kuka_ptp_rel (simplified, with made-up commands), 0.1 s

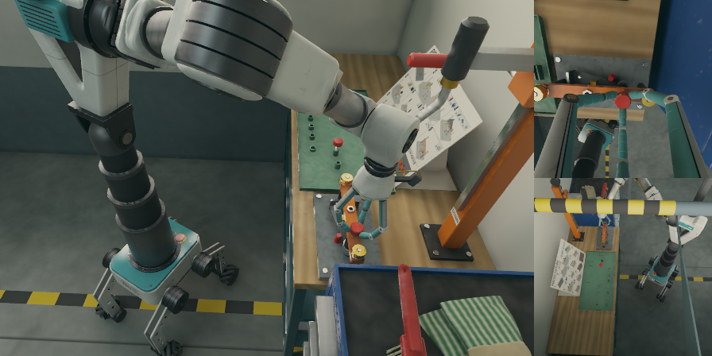R joints 52 128 -91 120 96 -50 167, 112 -680 905, 0 0 -100, -100 -3 0, 24, tips 0 -18 198, 15 10 198, -18 10 199. Torso joints 401. Base. Camera -421 -735 1583, 60 34 -72, 51 -86 2

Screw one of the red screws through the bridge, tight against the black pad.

GRIP(24.3)
